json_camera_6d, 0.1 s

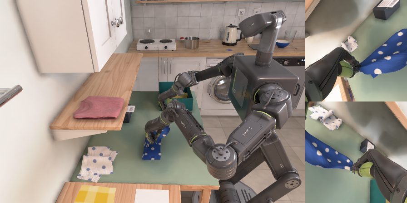R 70 54 1175, 2 86 51, -99 -6 15, 0, tips 13 43 125, 21 46 124, 4 50 127, -13 47 122, -28 49 109. L 8 181 1001, 3 86 50, 96 11 -24, 0, tips 12 -42 124, 22 -51 126, 6 -50 125, -13 -47 122, -28 -49 110. Base. Camera 1625, -3 -86 -51
{"right": {"position": [0.070, 0.054, 1.175], "rotation": [-0.164, 0.504, -0.848, -0.986, -0.064, 0.153], "gripper": 0.000, "thumb": [0.013, 0.043, 0.125], "index": [0.021, 0.046, 0.124], "middle": [0.004, 0.050, 0.127], "ring": [-0.013, 0.047, 0.122], "little": [-0.028, 0.049, 0.109]}, "left": {"position": [0.008, 0.181, 1.001], "rotation": [0.265, -0.491, 0.830, 0.964, 0.110, -0.243], "gripper": 0.000, "thumb": [0.012, -0.042, 0.124], "index": [0.022, -0.051, 0.126], "middle": [0.006, -0.050, 0.125], "ring": [-0.013, -0.047, 0.122], "little": [-0.028, -0.049, 0.110]}, "base": [0.000, 0.000, 0.000]}

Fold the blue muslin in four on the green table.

{"right": {"position": [0.071, 0.036, 1.159], "rotation": [-0.130, 0.506, -0.853, -0.991, -0.046, 0.124], "gripper": 0.000, "thumb": [0.020, 0.084, 0.102], "index": [0.019, 0.026, 0.114], "middle": [0.005, 0.036, 0.119], "ring": [-0.013, 0.046, 0.121], "little": [-0.028, 0.050, 0.109]}, "left": {"position": [0.025, 0.164, 0.980], "rotation": [0.189, -0.498, 0.846, 0.982, 0.070, -0.178], "gripper": 0.000, "thumb": [0.021, -0.079, 0.102], "index": [0.018, -0.027, 0.114], "middle": [0.005, -0.039, 0.119], "ring": [-0.013, -0.047, 0.122], "little": [-0.028, -0.049, 0.110]}, "base": [0.000, 0.000, 0.000]}
